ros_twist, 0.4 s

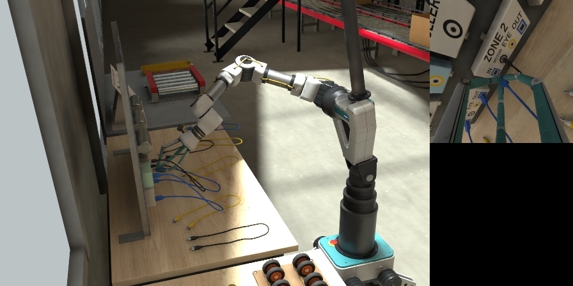R 855 -131 94, 80 0 -60, -60 0 -80, 9, tips 0 -7 198, 12 5 199, -11 5 199. Base. Camera 963 1562 986, -18 -88 -43, -97 23 -7

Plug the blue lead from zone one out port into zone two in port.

twist: {linear: {x: 0.023, y: 0.001, z: -0.005}, angular: {x: -0.05, y: -0.07, z: -0.04}}
gripper: {position: 0.000}
thumb: {thumb_x: 0.000, thumb_y: 0.000, thumb_z: 0.000}
index: {index_x: 0.000, index_y: -0.001, index_z: -0.002}
middle: {middle_x: 0.000, middle_y: 0.000, middle_z: 0.000}
cmd_vel: {linear: {x: 0.000, y: 0.000}, angular: {z: 0.000}}
